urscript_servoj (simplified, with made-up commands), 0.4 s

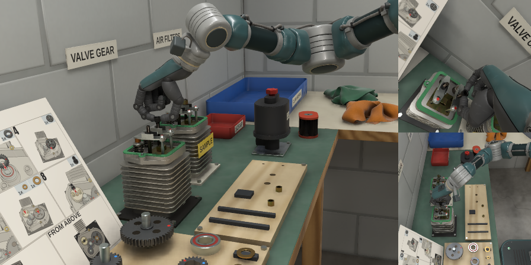R joints 62 32 -63 101 35 -83 57, 613 -56 1003, 3 1 -100, 100 2 3, 3, tips 17 35 106, 18 61 107, 6 44 68, -10 41 61, -22 40 55. Torso joints 755. Base. Camera 176 746 1240, 38 -88 -28, -92 -39 -5
servoj([1.0780, 0.5626, -1.0942, 1.7544, 0.6157, -1.4461, 0.9894])
rq_move(248)
set_thumb([0.017, 0.035, 0.106])
set_index([0.018, 0.061, 0.107])
set_middle([0.006, 0.044, 0.068])
set_ring([-0.010, 0.041, 0.061])
set_little([-0.022, 0.040, 0.055])
set_torso([0.755])
set_base([0.000, 0.000, 0.0000])

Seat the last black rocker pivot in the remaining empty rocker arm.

servoj([1.0575, 0.5670, -1.1199, 1.7427, 0.5952, -1.4084, 1.0040])
rq_move(253)
set_thumb([0.018, 0.036, 0.105])
set_index([0.019, 0.060, 0.106])
set_little([-0.021, 0.040, 0.055])
set_torso([0.757])
